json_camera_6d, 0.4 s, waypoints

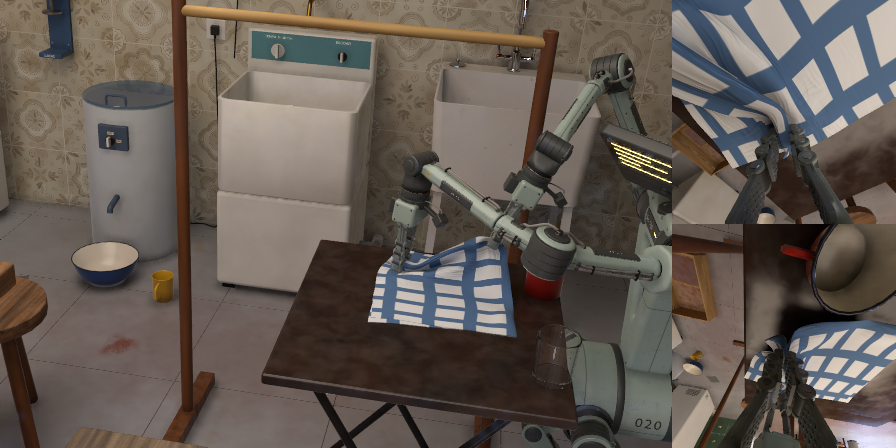R 352 35 1857, -42 79 44, -17 41 -90, 4. L 146 85 1892, -14 87 47, -52 34 -78, 14. Camera 1664, 6 -91 -42
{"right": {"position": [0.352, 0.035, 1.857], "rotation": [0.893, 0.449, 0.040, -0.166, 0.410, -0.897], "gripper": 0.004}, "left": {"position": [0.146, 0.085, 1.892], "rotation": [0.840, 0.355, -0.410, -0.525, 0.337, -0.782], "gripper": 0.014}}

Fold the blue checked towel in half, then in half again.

{"right": {"position": [0.351, 0.035, 1.857], "rotation": [0.893, 0.448, 0.040, -0.166, 0.410, -0.897], "gripper": 0.005}, "left": {"position": [0.151, 0.085, 1.902], "rotation": [0.840, 0.356, -0.410, -0.526, 0.349, -0.775], "gripper": 0.042}}
